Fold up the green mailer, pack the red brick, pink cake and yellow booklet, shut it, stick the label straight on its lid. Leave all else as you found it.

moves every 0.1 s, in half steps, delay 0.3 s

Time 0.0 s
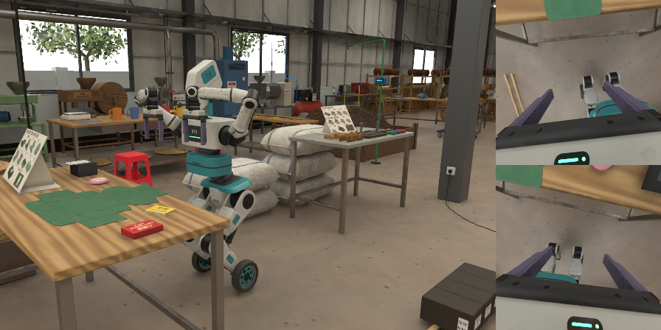C512 R365586835500600500427500568128e334531902 L429583790500600500427500568128e503525781

hold
R500494500 L500494500
R500480500e500482500 L500480500e500482500
R500468500e500464500 L500468500e500464500
R500466500e500462500 L500466500e502460499
R500476500e500474500 L500474500e500472500
Le500488500
R500498500
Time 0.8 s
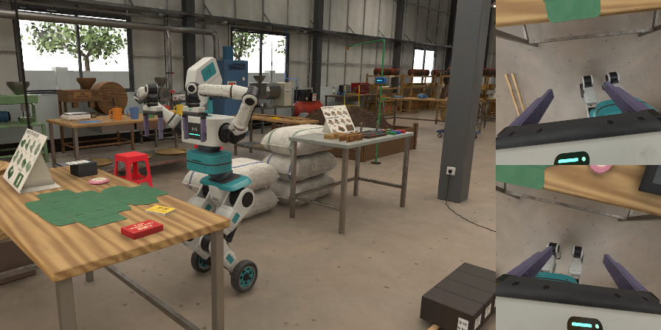C512 R365581835500600500427500568128e334527902 L429578790500600500427500568128e503521782

hold
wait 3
L502500499
L504498495500498500500
L506496488499496503500
L509494484501494504500e521504505
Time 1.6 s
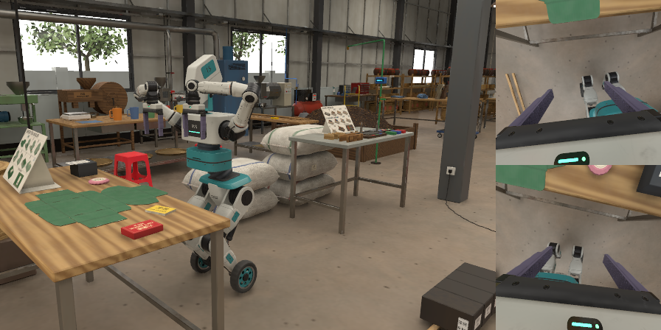C512 R365578835500600500427500568128e334524902 L429576790500600500427500568128e503517782

L512492482501492504500e526502509
L517488479500490507500e530506508
L521488474500488507500e536510509
L524490471501486509500e538514510
L524490469502486511500e544518511
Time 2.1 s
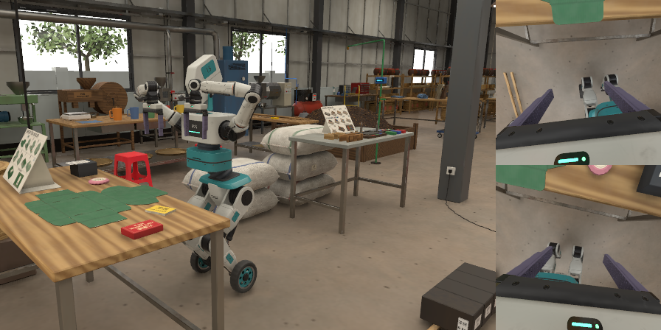C512 R365578835500600500427500568128e334524902 L431575787497600500424498565128e507518782

L529490468504486512500e547522511
L533490467504486512500e548528510
L533492467505486514500e548532510
L533496467506486515500e548538510
L533500470509488516500e546544507
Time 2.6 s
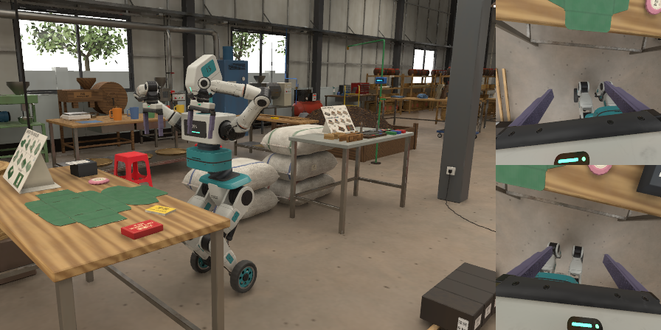C512 R365579835500600500427500568128e334524902 L436572780488599501418490556128e519523785

L532504473509488516500e544548504
L527508476511490516500e540552502
L522512480512494518500e535558498
L516518481512496518500e530564494
L508520487512500518500e522566490
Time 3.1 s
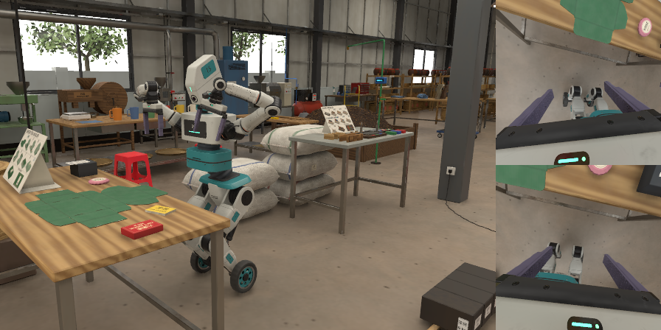C512 R365578835500600500427500568128e334524902 L447571770471596506414471542128e532535787

L499522491515504519500e510564483
L489524495514506517500e502564479
L481524501513510515500e495562475
L473524507512514514500e486560469
L465524512511518512500e475556464
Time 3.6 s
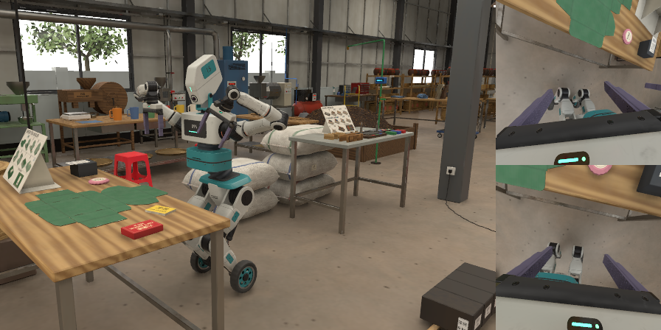C512 R365579835500600500427500568128e334524902 L450575766455588516420452536128e540554784

L458520517508522512500e466552461
Re500498500 L453518523507524510500e457542459
L448518524505522507500e452530458
Re500502500 L441520524503522501500e442520455
L442526518501518494500e442506458
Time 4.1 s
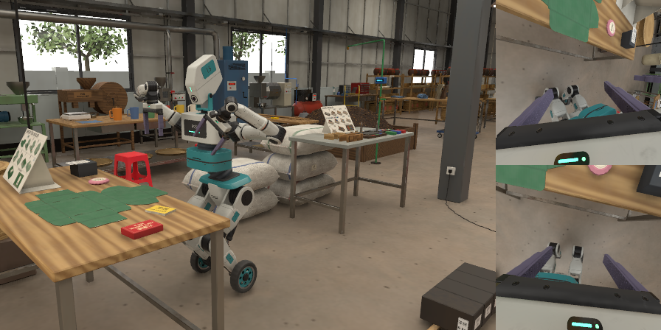C512 R365578835500600500427500568128e334523902 L441582768446577535435436540128e534570775

L447528512499512491500e446498464
Re502500499 L451532510496508488500e448490470
Re502500499 L456532506493508486500e449482475
L459530504490508485500e450474481
L463530503487506485500e454470483
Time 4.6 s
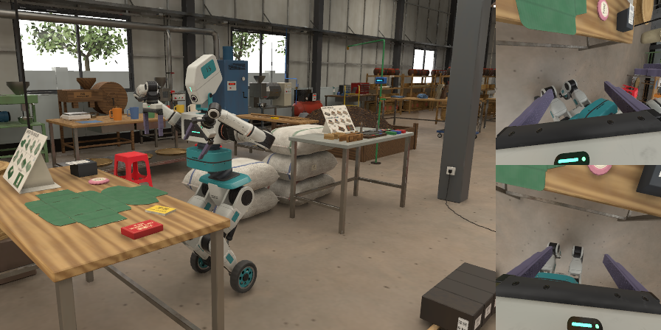C512 R365578835500600500427500568128e334524902 L428587773453576545442435549128e519574764

L468528500484504484500e454466486
L473526497484504484500e456464489
L478524493481504484500e461460493
L484522487480502485500e466460497
L489518484480500485500e468458500
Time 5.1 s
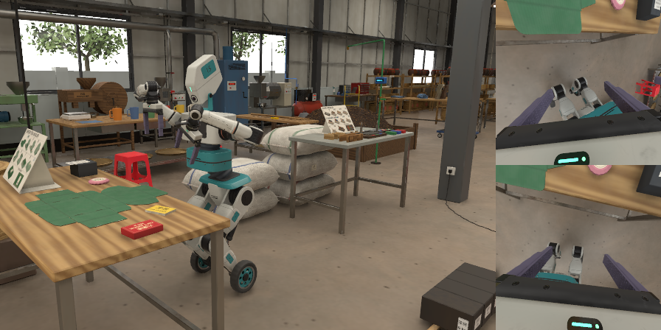C512 R365579835500600500427500568128e334524902 L416597774470587540437451560128e505567758

L492514481480500485500e471456503
L494512477481500486500e475458505
L499510477482498488500e478460508
L502506474482498488500e481464508
L503502476483498490500e484468509
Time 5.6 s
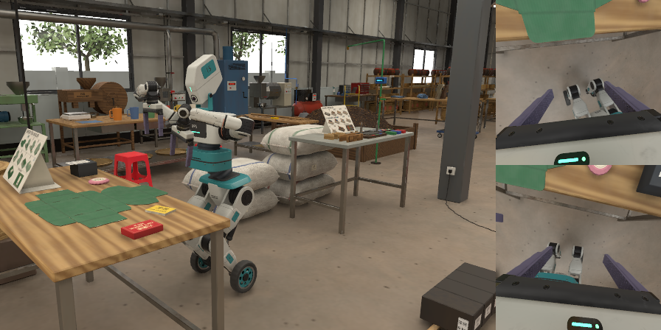C512 R365579835500600500427500569128e334524902 L412603771486596524432473568128e494555757

L503502476484498491500e488472508
L502500479485498493500e488474508
L503498483489496495500e493478507
L503498486492498496500e495484506
L504500488493498497500e495490503
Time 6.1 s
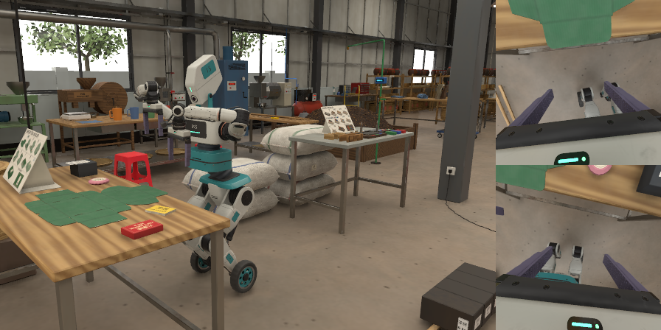C512 R365578835500600500427500568128e334524902 L412604764496600507429492570128e489546759

L503500493496498498500e497494502
hold
hold
L500500500
hold
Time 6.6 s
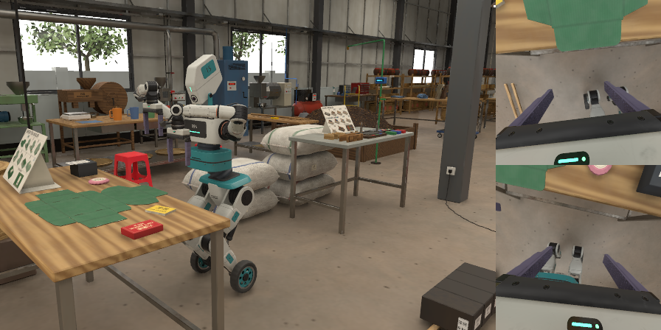C512 R365578835500600500427500568128e334524902 L413604760500600500427500568128e488542760

E499500
E486505
E459515
E426527
E400536
E389539
E398536
E424527
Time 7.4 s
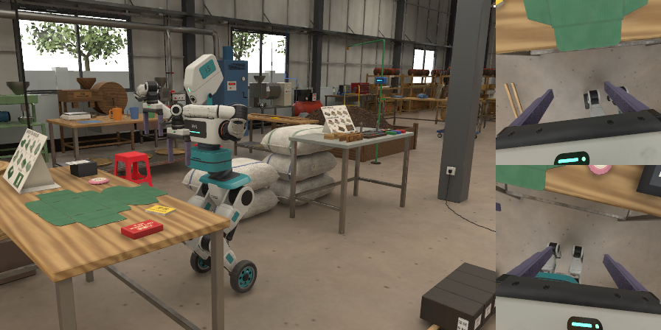C512 R365578835500600500427500568128e334524902 L413604760500600500427500568128e488542760

hold
hold
hold
hold
hold
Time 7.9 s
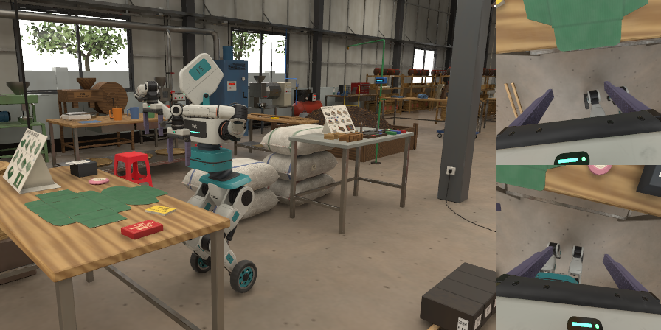C512 R365578835500600500427500568128e334524902 L413604760500600500427500568128e488542760

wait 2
B500500501
B500500505
B500500512
B500500519
B500500525
B500500531
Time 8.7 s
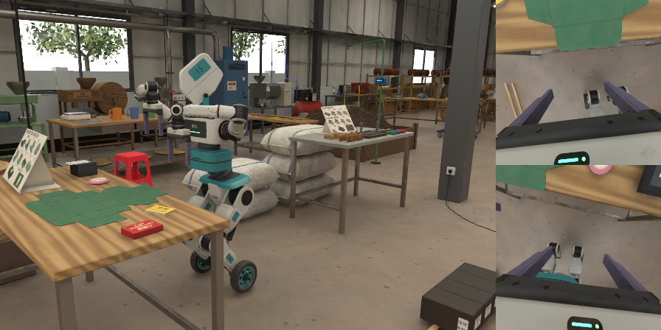C512 R365578834500600500427500568128e334524902 L413604760500600500426500568128e488542761

L503500499 B500500537
B500500542
R503500499 B500500548
B500500553
B500500558
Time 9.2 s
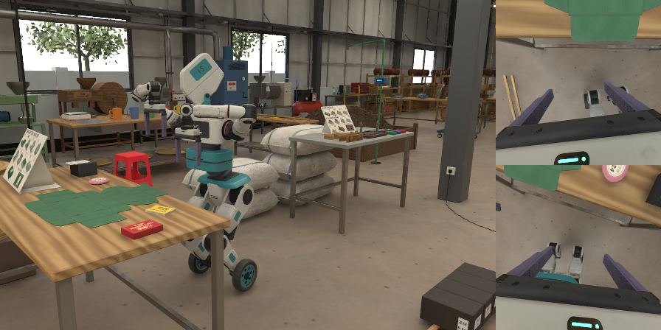C512 R370578828500600500421500561128e332524890 L424604758500600500421500561128e501542766

B500500563
B500500567
B500500570
L502500501 B500500574
B500500577
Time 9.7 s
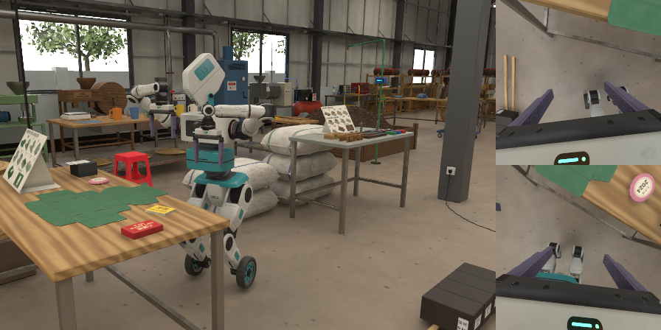C512 R384578812500600500409500542128e333524866 L453604756500600500409500541128e525542780

R501500499 B500500579
B500500580
R500500500 B500500582
B500500583
B500500583
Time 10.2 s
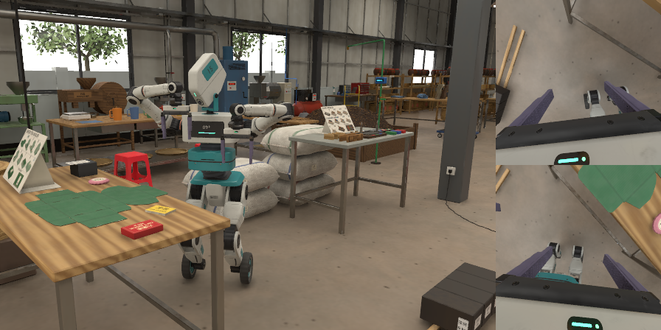C512 R407578797500600500401500514128e343524834 L489604764500600500401500514128e551542807

B500500582
B500500582
B500500581
B500500579
B500500576
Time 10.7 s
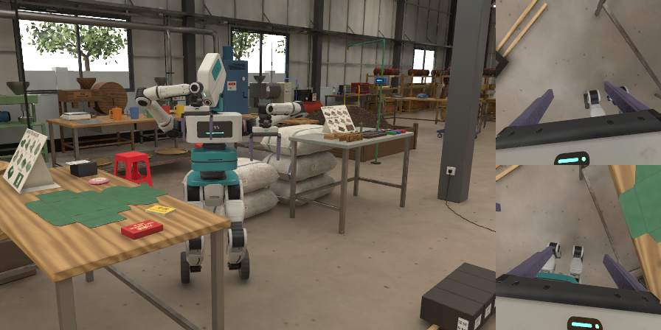C512 R436578789500600500402500482128e363524804 L524604784500600500402500482128e569542844

B500500573
B500500570
B500500567
B500500563
B500500559
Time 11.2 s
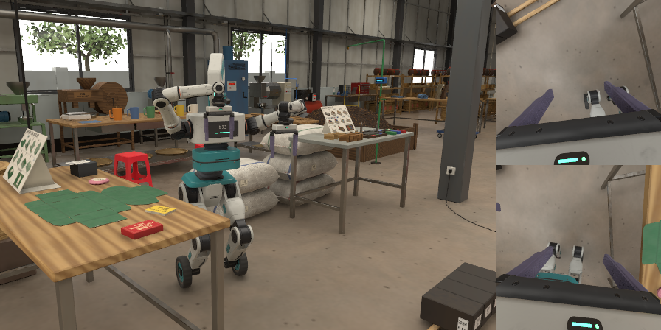C512 R464578790500600500411500453128e390524783 L550604812500600500412499453128e574542883

B500500554
B500500548
R498500500 L500500498 B500500543
B500500537
B500500531
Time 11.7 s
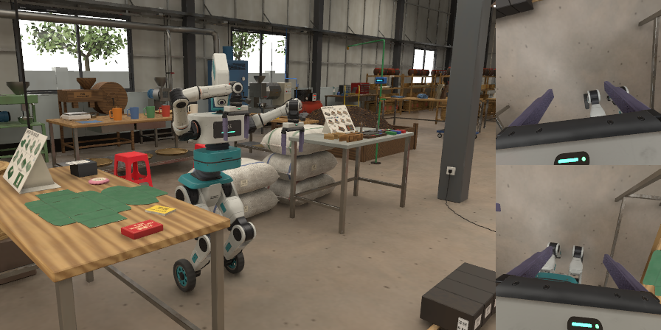C512 R485578797500600500425500434128e415523773 L563604838500600500425499434128e570542913

L498500499 B500500525
B500500519
B500500512
R499500497 L501500498 B500500506
hold
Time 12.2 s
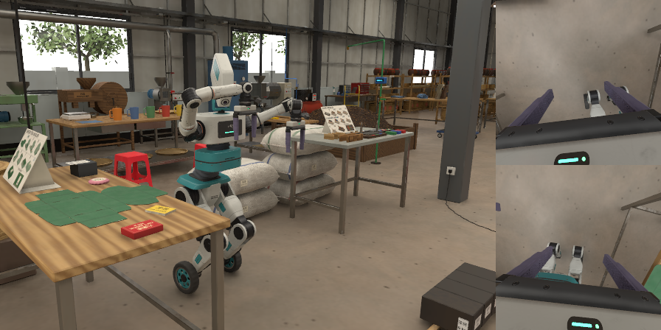C512 R496578803500600500435500424128e430524769 L568604855500600500435500424128e565542930

hold
hold
hold
B502500499
B506500497
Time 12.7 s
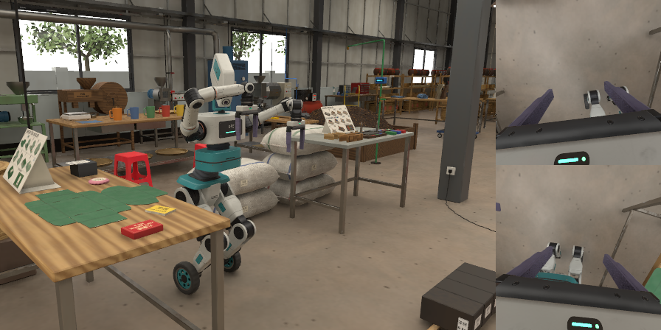C512 R497578804500600500436500423128e432524769 L569604857500600500437500423128e564542932

B511500494
B517500491
B522500489
B527500486
B532499483
B537499480
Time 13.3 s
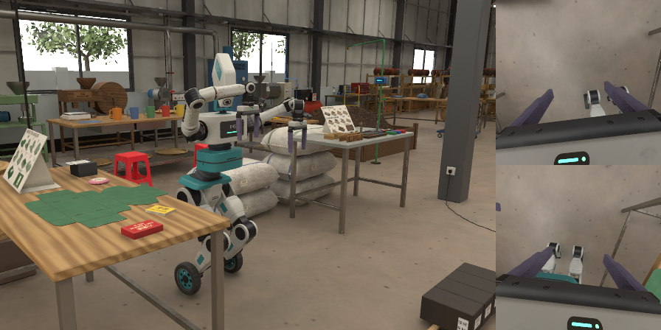C512 R499578801500600500435500424128e434524766 L572604852500600500435500424128e568542927

B541499478
L501500498 B545499476
B549499474
B553499472
B557498470
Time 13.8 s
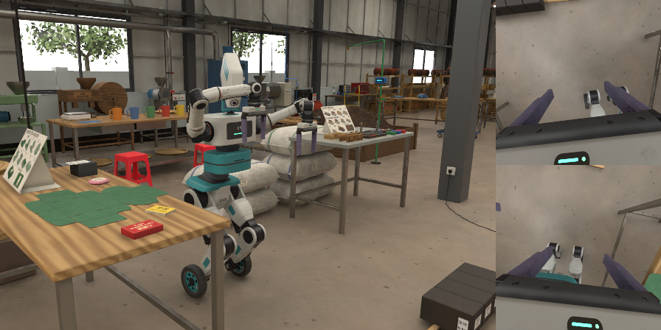C512 R508578785500600500430500429128e440524755 L583604831500600500430500428128e585542906

B560498468
R498500498 B563498466
B565498465
B567498464
B569498463
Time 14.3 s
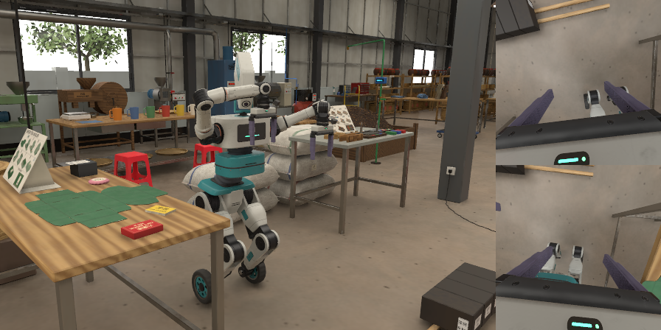C512 R518578761500600500423500436128e448524736 L598604800500600500424500435128e609542870

B571498463
B572497462
B572497461
B573497461
B573498462
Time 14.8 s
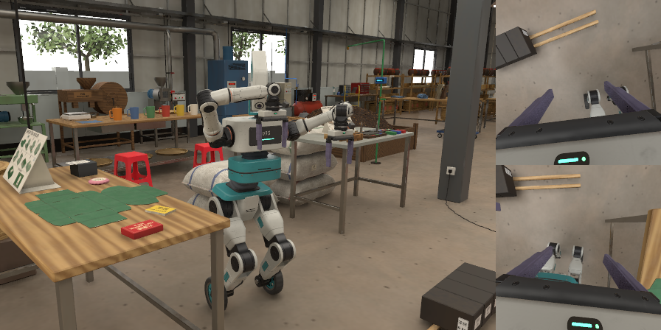C512 R528578723500600500414500448128e455524711 L613604749500600500415500448128e633542821

B572498462
B571498462
L498500500 B570497463
B568497464
B566498465
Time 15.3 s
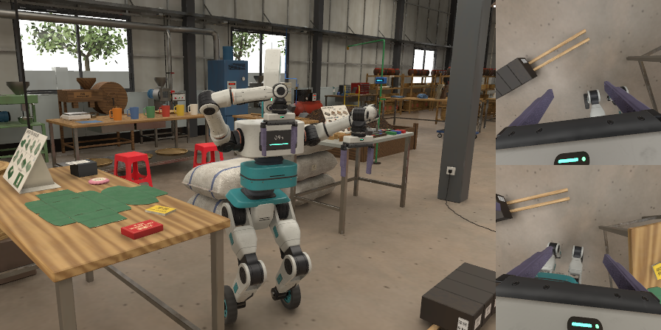C512 R533578688500600500408500460128e458524683 L620604702500600500408500460128e651542765

B563498466
B561498467
B558498469
B554499471
B550499473
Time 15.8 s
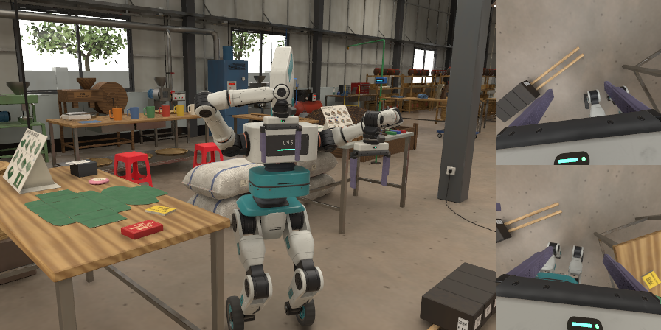C512 R532578648500600500403500475128e458524658 L620604649500600500403500475128e660542712

R501500502 B547499475
B543499478
B538499480
B533500482
L501498502 B528500485
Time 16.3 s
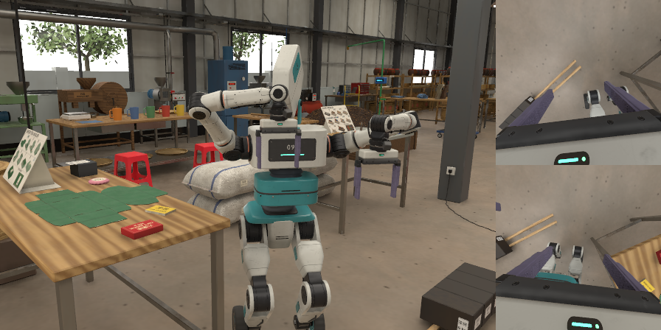C512 R527578622500600500401500485128e455524638 L616604614500600500401500484128e662542669

B524500488
B519500490
B513500493
L501500502 B507500496
hold
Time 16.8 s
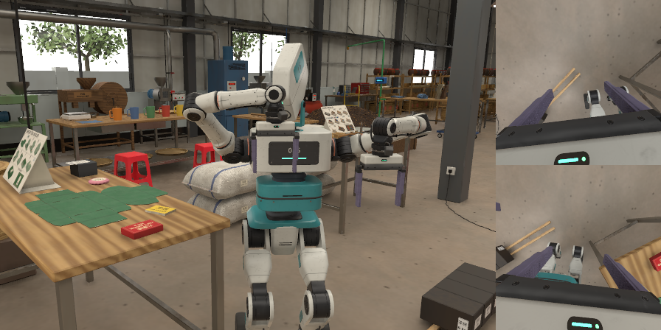C512 R523579603500600500400500492128e452524626 L611604589500600500400500492128e661542644

B501500499
hold
B503500499
B504500498
B505500497
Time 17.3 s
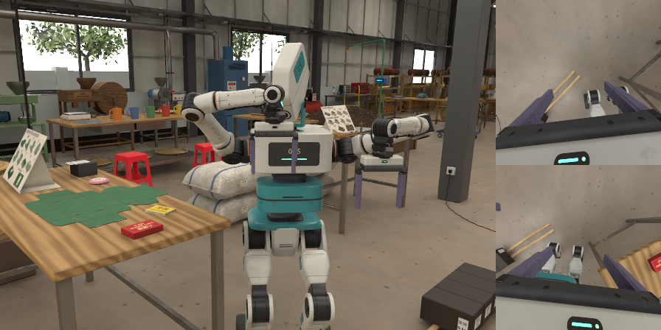C512 R522578600500600500400500494128e452524623 L609604584500600500400500493128e661542639

B505500497
B506500497
B507500497
B507500496
B508500496
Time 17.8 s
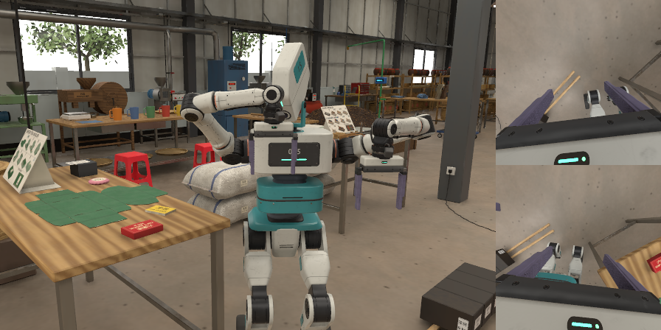C512 R521578598500600500400500494128e451524622 L609604582500600500400500494128e660542636

B508500496
B509500495
B509500495
B510500495
B510500495
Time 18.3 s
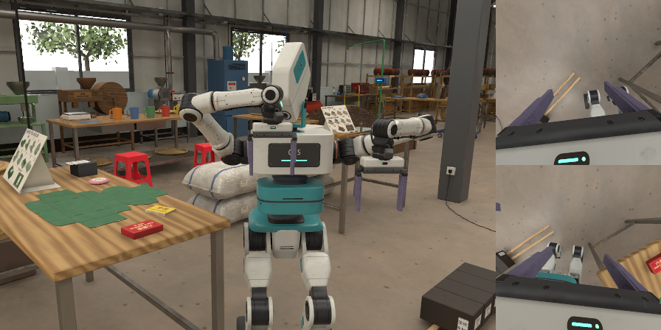C512 R520578594500600500400500496128e450524619 L607604576500600500400500495128e660542630

B511500494
B511500494
B510500494
B510500495
B510500495
